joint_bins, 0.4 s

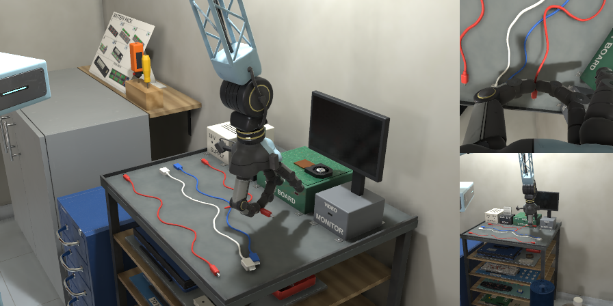R joints -36 56 10 105 -29 13 -10, 534 461 69, 7 10 -99, 20 97 11, 0, tips 0 -14 158, 30 116 164, 0 8 160, -30 115 165. Torso joints 679. Base. Camera 1010 -476 676, -46 79 -41, 86 51 0

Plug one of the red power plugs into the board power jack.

134 131 153 132 87 123 69 0 128 129 128 128 129 127 128 127 128 128 129 128 128 128 128 128
